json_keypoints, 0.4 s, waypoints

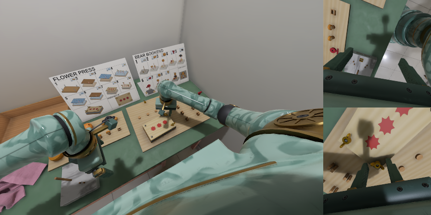R 431 -230 891, 0 -1 -100, 51 86 -1, 42. L 286 102 1033, 0 0 -100, -100 -10 0, 110. Base. Camera 109 -35 1441, 54 -28 -79, -46 -89 0
{"right": {"points": [430.9, -228.9, 1011.5, 415.5, -256.7, 891.7, 447.1, -203.5, 891.3]}, "left": {"points": [286.0, 102.4, 1152.6, 221.6, 95.5, 1032.5, 351.0, 108.3, 1032.8]}, "base": [0.0, 0.0, 0.000]}

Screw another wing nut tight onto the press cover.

{"right": {"points": [430.2, -227.8, 1013.3, 441.4, -258.1, 893.7, 419.7, -200.2, 892.9]}, "left": {"points": [285.9, 102.4, 1152.5, 221.5, 95.6, 1032.4, 350.9, 108.3, 1032.7]}, "base": [0.1, 0.0, 0.000]}
